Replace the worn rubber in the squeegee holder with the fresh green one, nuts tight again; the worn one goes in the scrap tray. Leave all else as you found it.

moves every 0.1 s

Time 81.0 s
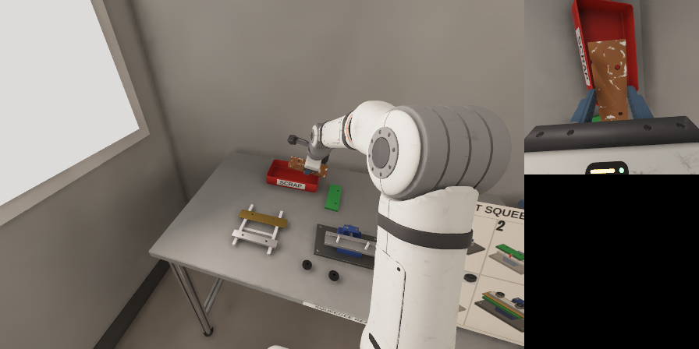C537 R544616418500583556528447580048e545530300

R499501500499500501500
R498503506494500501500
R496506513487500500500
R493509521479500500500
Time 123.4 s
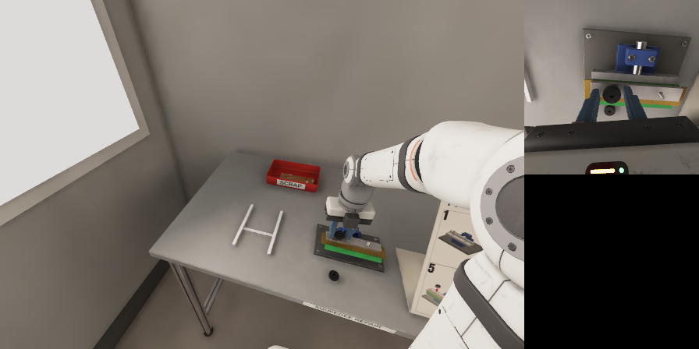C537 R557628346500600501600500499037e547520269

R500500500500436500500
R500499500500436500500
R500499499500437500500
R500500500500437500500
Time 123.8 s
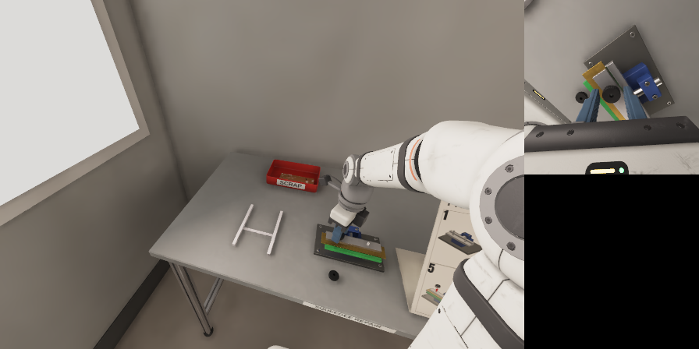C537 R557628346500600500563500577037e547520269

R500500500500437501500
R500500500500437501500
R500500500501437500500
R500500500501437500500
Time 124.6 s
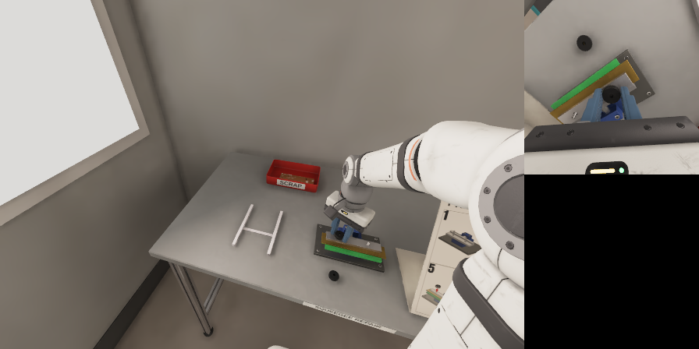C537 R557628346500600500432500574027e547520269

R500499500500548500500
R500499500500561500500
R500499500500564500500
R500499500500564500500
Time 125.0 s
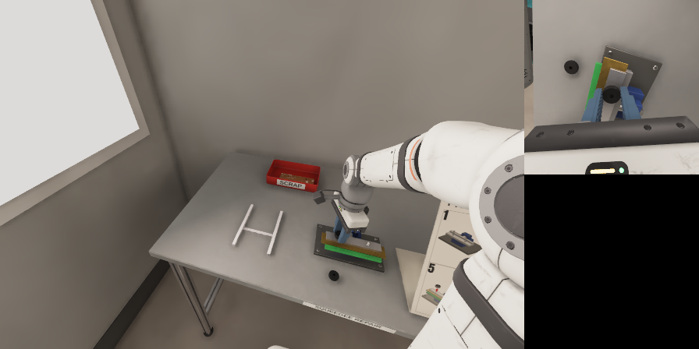C537 R557628346500600500502500600026e547520269

R500499500500563500500
R500499500499563500500
R500499500499563500500
R500499500499563500500
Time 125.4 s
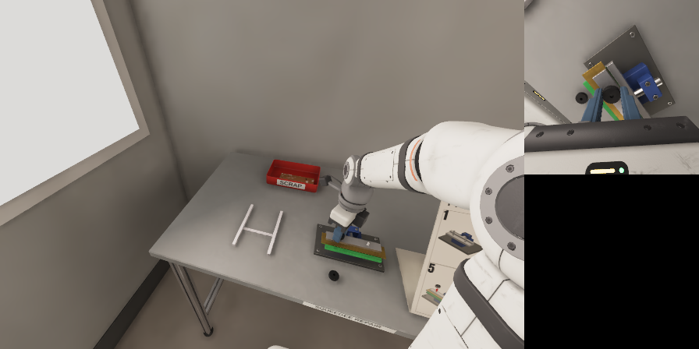C537 R557628346500600500572500569026e547520269

R500499500499563500500
R500499500499563500500
R500499500499563500500
R500499500499563500500
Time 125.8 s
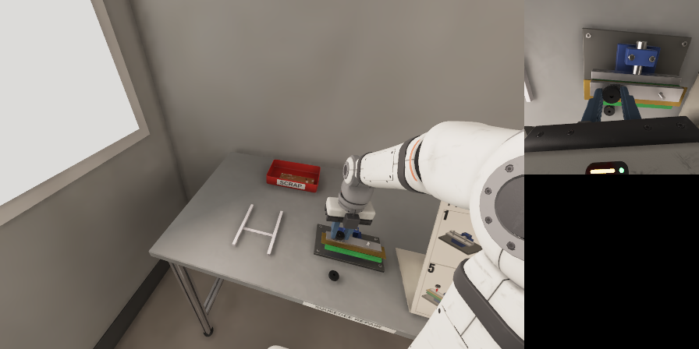C537 R557628346500600500597500477026e547520269

R500499500500564500500
R500499500500564499500
R500499500499563499500
R500499500499563499500
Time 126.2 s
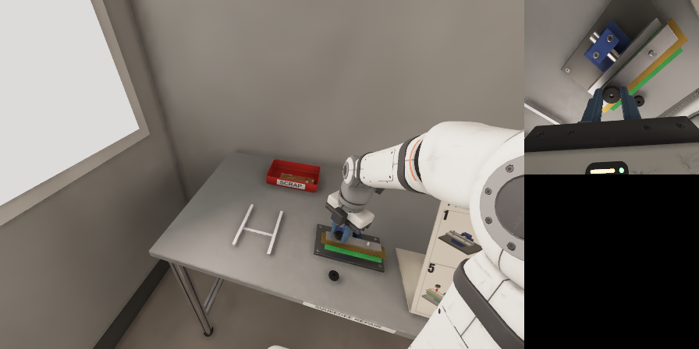C537 R557628346500600500543500410026e547520269

R500499500499563500500
R500499500500563500500
R500499500500563500500
R500499500499563500500
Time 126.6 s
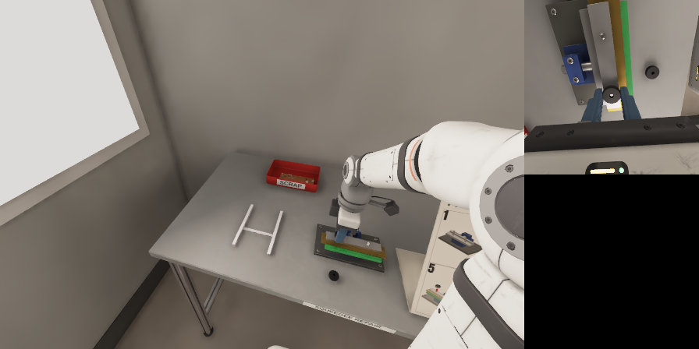C537 R557628346500600500457500410026e547520269

R500499500499563500500
R500499500499564500500
R500499500499559500510
R500499500499538500500
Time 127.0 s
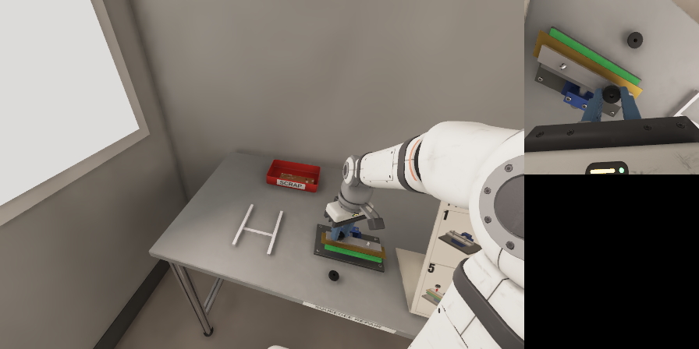C537 R557628346500600500403500476026e547520269

R500499500500510500500
R500500500500477500500
R500500499500452500500
R500500500500439500500
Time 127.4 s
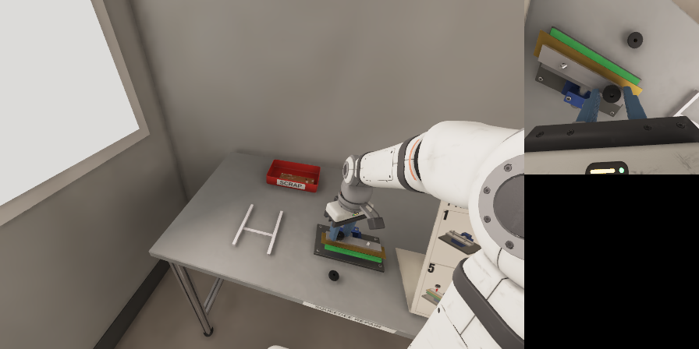C537 R557628346500600500410500457036e547520269

R500500500500436500500
R500500500500437500500
R500500500500437501500
R500500499500437501500
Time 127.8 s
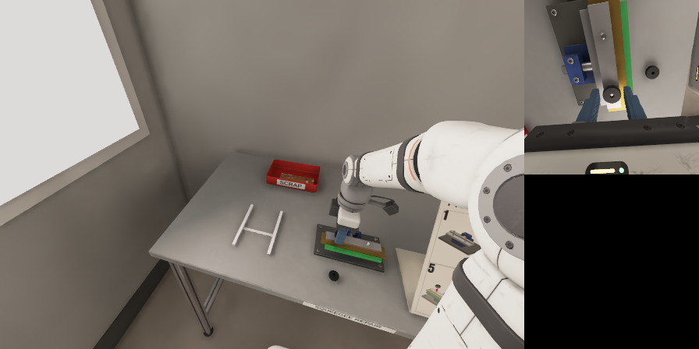C537 R557628346500600500478500403036e547520269

R500500500500437500500
R500500500500437500500
R500500500500437501500
R501500500500437501500
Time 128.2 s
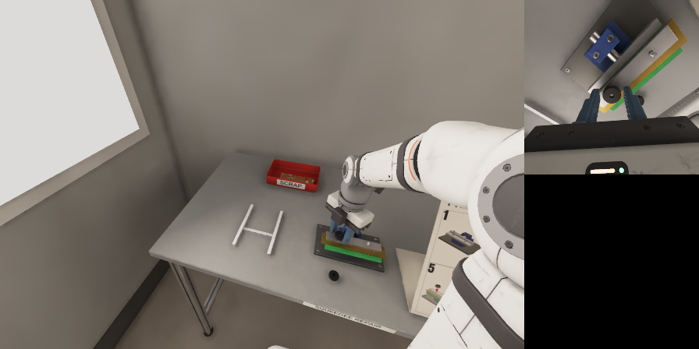C537 R557628346500600500562500421036e547520269

R500499500501437500500
R500499500501437500500
R500500500500437500500
R500500500500437500500
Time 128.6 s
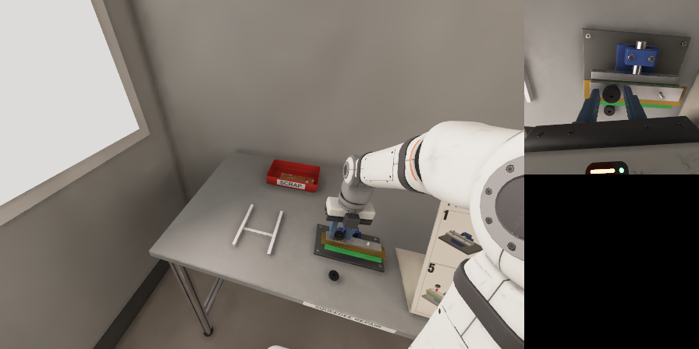C537 R557628346500600500600500499036e547520269

R500500500500436500500
R500500499500436500500
R500500500500437500500
R500500500500437501500
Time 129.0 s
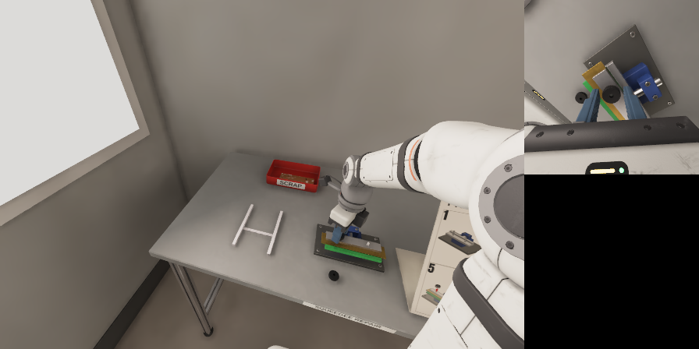C537 R557628346500600500563500577036e547520269

R500499500500437501500
R500500500500437500500
R500500500501437500500
R500500500501437500500
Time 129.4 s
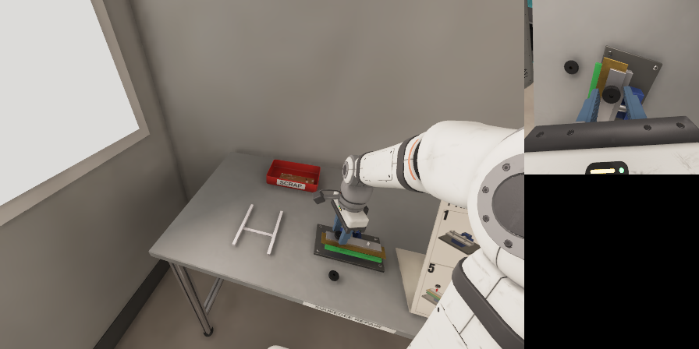C537 R557628346500600500480500598036e548520269

R500499500501441501500
R500500500500461500500
hold
hold
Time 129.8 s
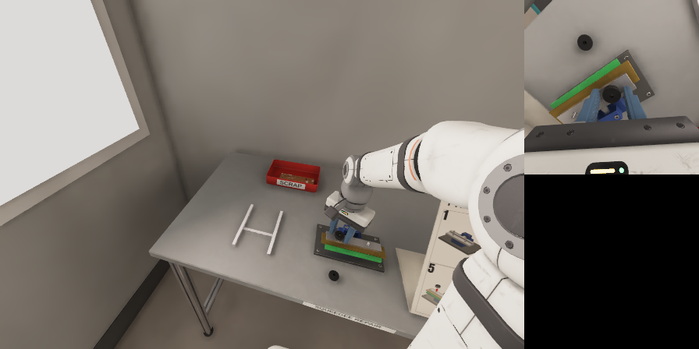C537 R557628346500600500430500572036e547520269

hold
R500500500500501500484
R500500500500506500500
R500500500500526500500
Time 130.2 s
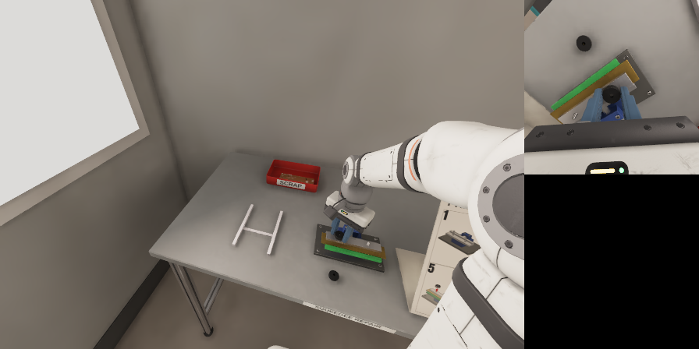C537 R557628346500600500435500576027e547520269

R500499500500548500500
R500499500500561500500
R500499500500563500500
R500499500500563500500
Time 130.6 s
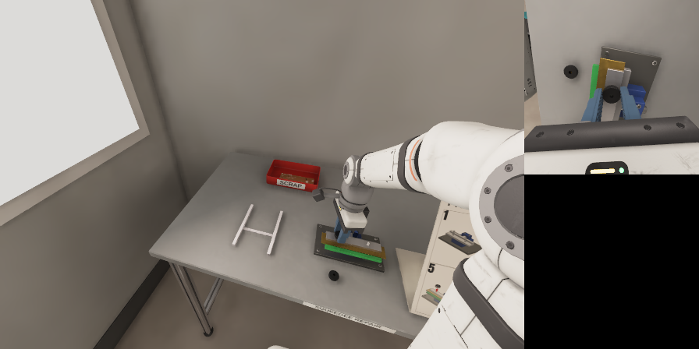C537 R557628346500600500513500599026e547520269

R500499500499563500500
R500499500499563500500
R500499500499563500500
R500499500499563500500
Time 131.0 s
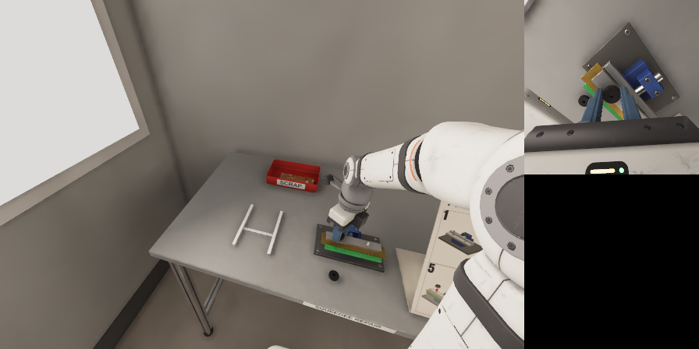C537 R557629346500600501585500552026e547520269

R500499500499564500500
R500499500499564500500
R500499500499563500500
R500499500499563500500
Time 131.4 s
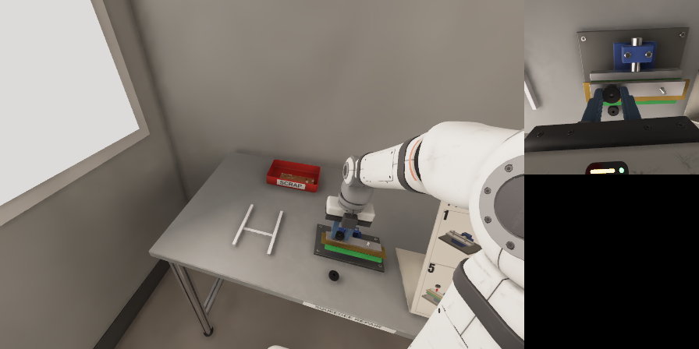C537 R557629346500600500594500466026e547520269

R500499500500563500500
R500499500500563499500
R501499500499563499500
R501499500499563500500
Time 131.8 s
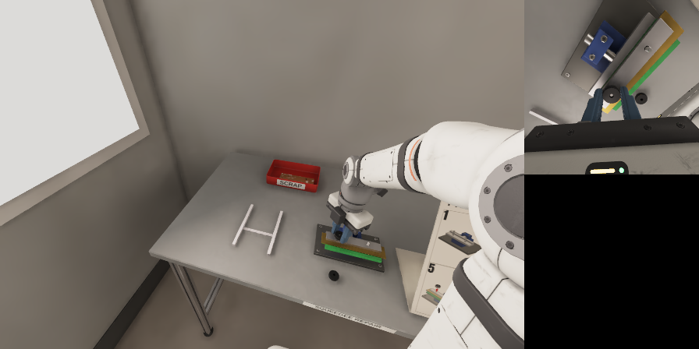C537 R557629346500600500533500405026e548520269

R501499500500563500500
R501499500500563499500
R501499500499563499500
R501499500499563499500
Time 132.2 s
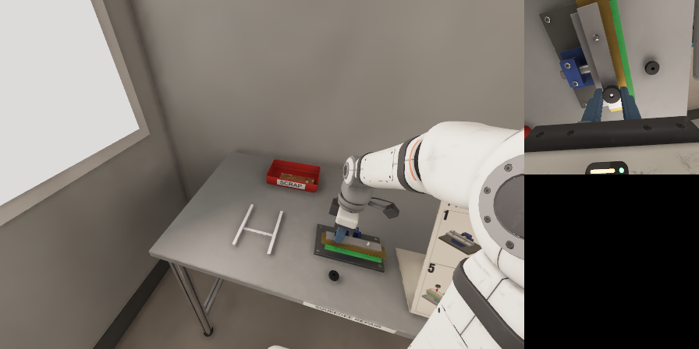C537 R557629346500600500447500415026e548520269

R501500500499564499500
R501500500499564500500
R500500500499559500510
R500499500500537500500
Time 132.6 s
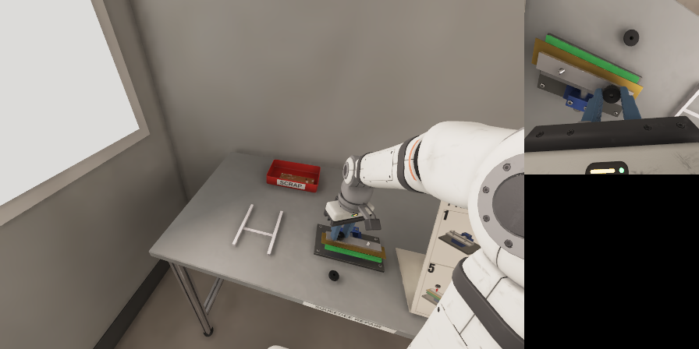C537 R557629346500600500401500483027e547520269

R500499500500510500500
R500500499500477500500
R500500500500452500500
R500500500500439500500
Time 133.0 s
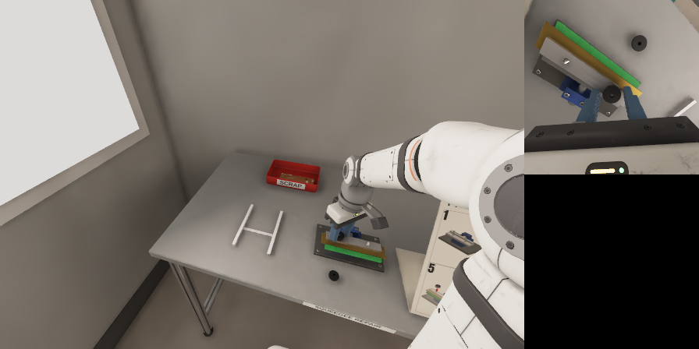C537 R557628346500600500415500447036e547520269

R500500500500437500500
R500500500500437500500
R500500500500436500500
R500500500500436500500
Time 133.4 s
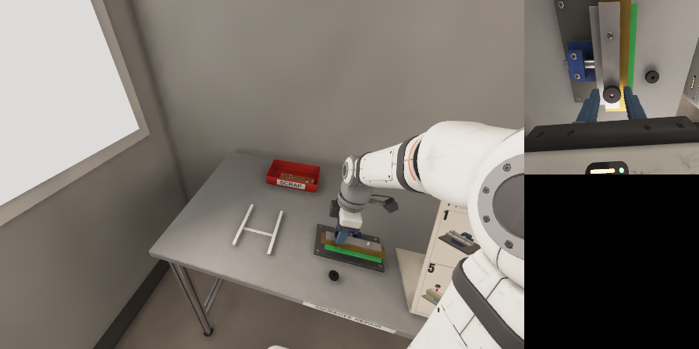C537 R557629346500600500478500403036e547520269

R500500499500437501500
R500500500500437501500
R500499500500437500500
R500500500500437500500
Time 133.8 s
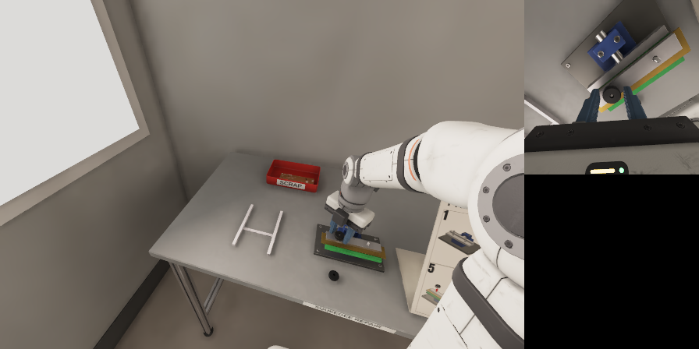C537 R557629346500600500570500429036e547520269

R500500500500437500500
R500500500500437501500
R500499500500437501500
R500499500500437500500
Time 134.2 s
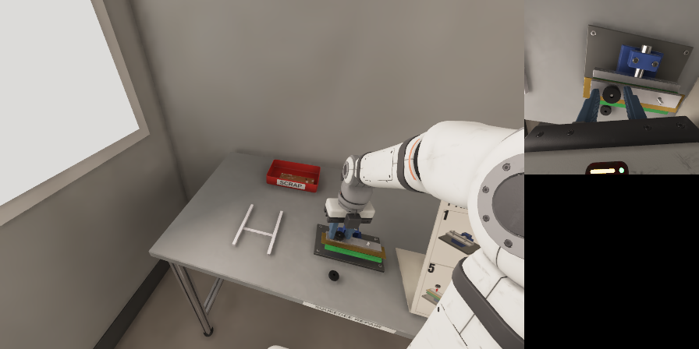C537 R557629346500600500600500499036e548520269

R500500500501437500500
R500500500501437500500
R501500499500437500500
R500500500500437500500
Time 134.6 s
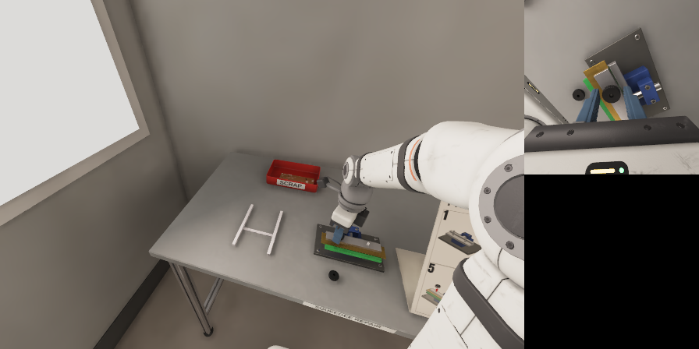C537 R557629346500600500555500584036e547520269

R500500500500437501500
R500500500500437501500
R500500500500437500500
R500500500501436500500
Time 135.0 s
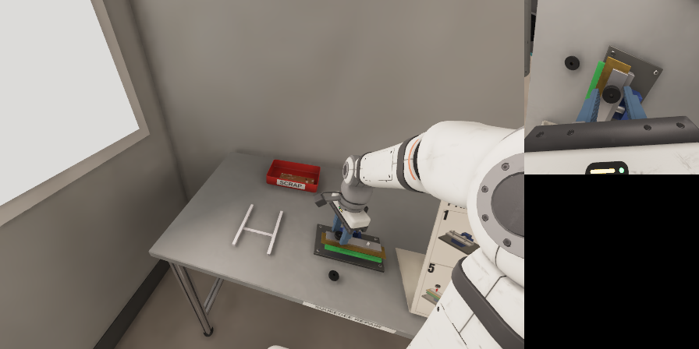C537 R557629346500600500469500595036e548520269

R500499500501441500500
R500499500500462500500
R500500500500484500500
hold
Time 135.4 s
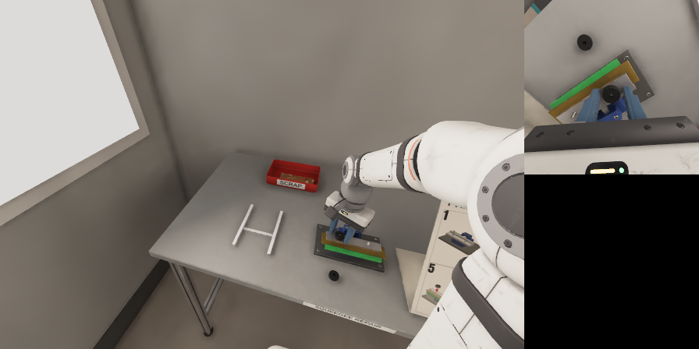C537 R557629346500600500430500571036e548520269

hold
R500499500500502500479
R500500500500506500500
R500500500500523500500
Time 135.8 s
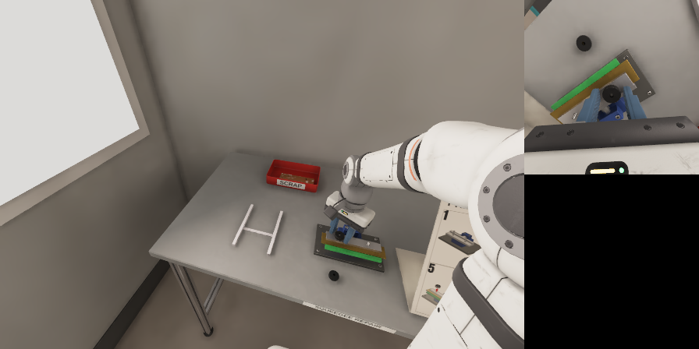C537 R557629346500600500435500576031e547520269

R500500500500541500500
R500500500500552500500
R500500500500555500500
R500500500499556500500
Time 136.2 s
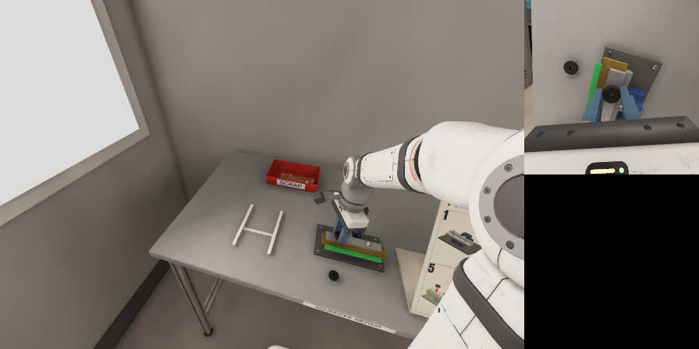C537 R557629346500600500502500600026e547520269

R500500500499556500500
R500500500499556500500
R500500500499556500500
R500500500499556500500
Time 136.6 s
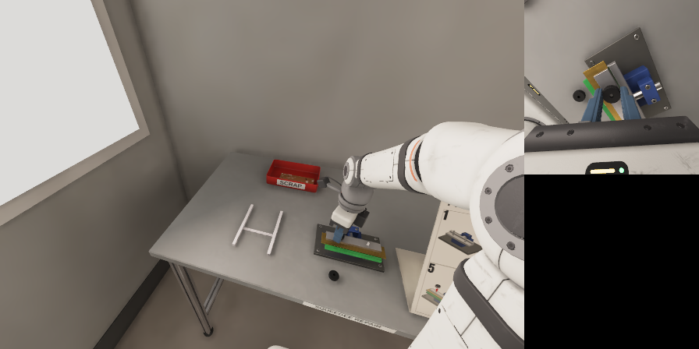C537 R557629346500600501565500576026e547520269

R500500500499556500500
R500500500499556500500
R500500500499556500500
R500500500499556500500
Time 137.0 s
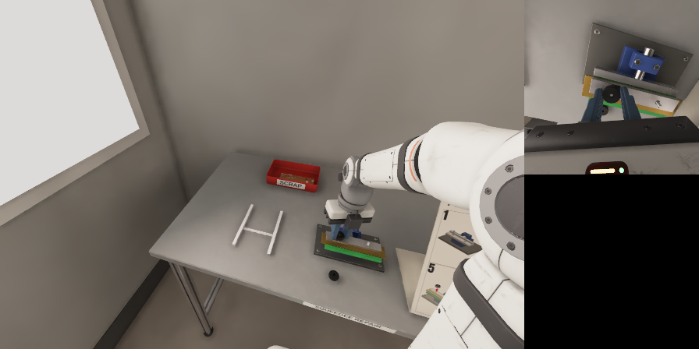C537 R557629346500600501600500497026e547520269

R500500500499556500500
R500500500499556500500
R500500500499556500500
R500500500499556500500
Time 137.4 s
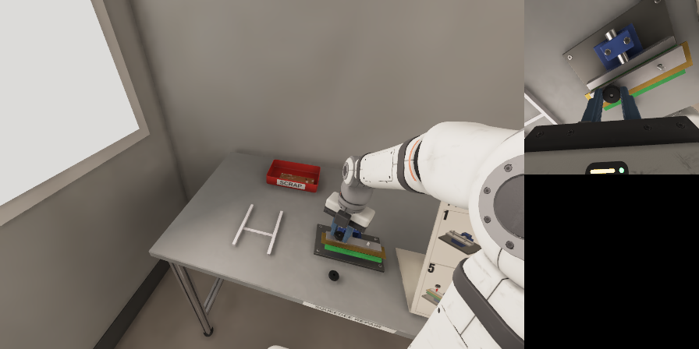C537 R557629346500600500568500427026e547520269

R501500500499556500500
R501500500499556500500
R501500500499555500500
R501500500499546499500
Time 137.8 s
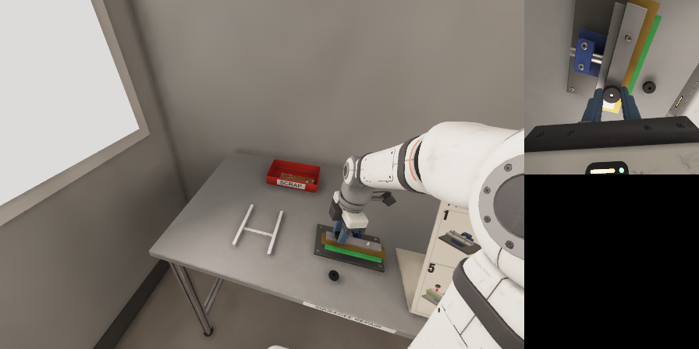C537 R557629346500600500498500400026e548520269

R501500500499535499500
R501500500499520500500
hold
hold
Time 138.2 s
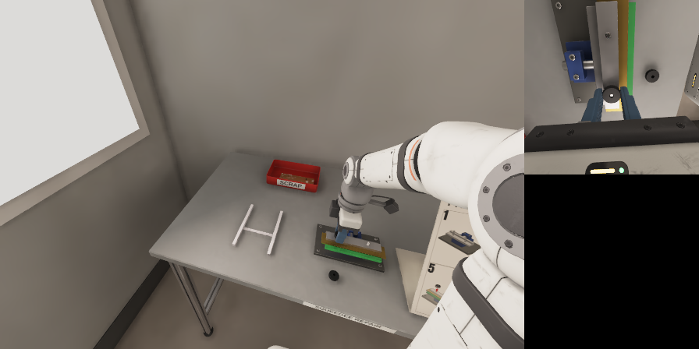C537 R557629346500600500475500403026e548520269

R501500500500501500518
hold
hold
hold
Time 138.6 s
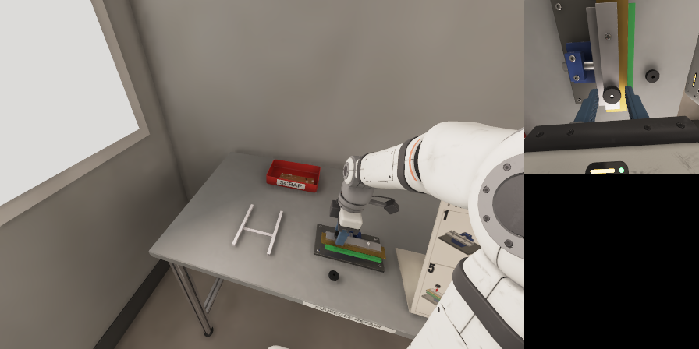C537 R557629346500600500475500403044e547520269

hold
hold
R499498500
R499491500
R499484498500497500500
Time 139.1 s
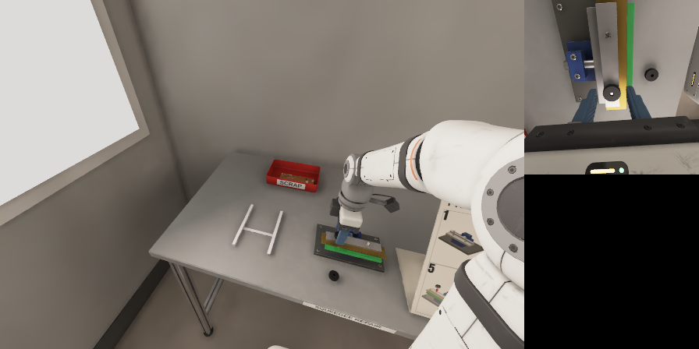C537 R557627346500600500475500403044e547520268

R497481487500485500500
R493484475500472500500
R490493465500460500500
R489504462500453500500
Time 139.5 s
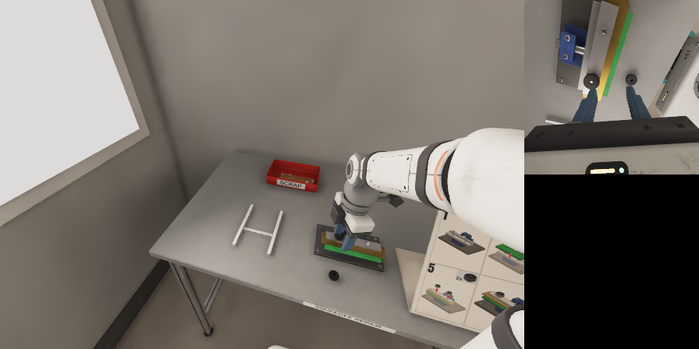C537 R554622336500600500518500402044e546519257

R490515466500450500500
R492522473500449500500
R495532484499449500500
R498539492499451500500
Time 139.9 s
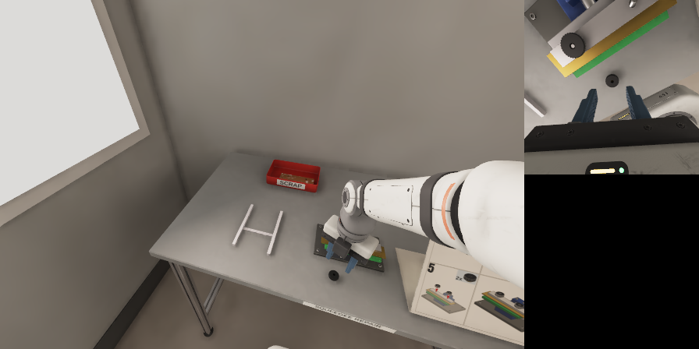C537 R551633326500600500578500438044e545519251

R499539497500460500500
R500533499500471501500
R500524499500484500500
R500516500500494500500
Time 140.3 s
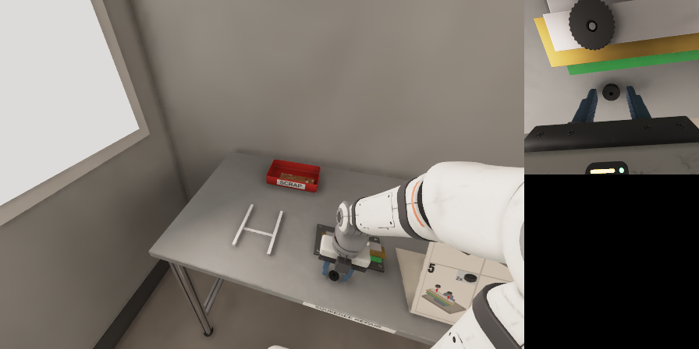C537 R551645326500600500595500469044e546519261

R500508499
hold
hold
hold
R500499501
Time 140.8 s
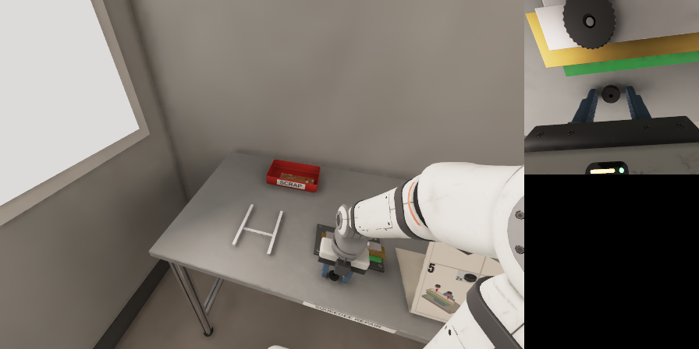C537 R551646326500600500595500469044e546519263

R499500501500500500476
hold
R500500500
hold
